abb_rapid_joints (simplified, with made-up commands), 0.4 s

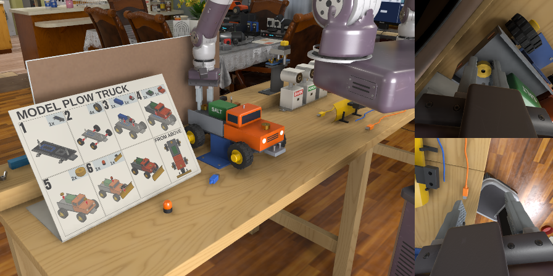R joints 28 27 37 103 2 13 17, 350 -340 970, 1 0 -100, -73 -69 -1, 66. L joints 15 52 32 59 0 36 -49, 520 314 925, 0 0 -100, -56 -83 0, 23. Torso joints 846. Base. Camera -576 747 1329, 85 -34 -40, -38 -93 -2
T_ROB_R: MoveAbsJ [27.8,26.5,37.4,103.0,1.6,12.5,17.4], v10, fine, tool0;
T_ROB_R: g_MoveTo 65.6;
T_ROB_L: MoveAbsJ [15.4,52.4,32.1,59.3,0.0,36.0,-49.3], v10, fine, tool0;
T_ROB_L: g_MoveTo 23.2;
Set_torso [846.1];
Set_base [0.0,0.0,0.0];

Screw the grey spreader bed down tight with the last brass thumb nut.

T_ROB_R: MoveAbsJ [27.7,27.4,35.7,104.2,1.5,12.2,17.4], v20, fine, tool0;
T_ROB_L: MoveAbsJ [15.4,51.4,34.8,56.9,-0.4,37.0,-96.3], v30, fine, tool0;
T_ROB_L: g_MoveTo 0.0;
Set_base [-0.1,0.1,0.0];
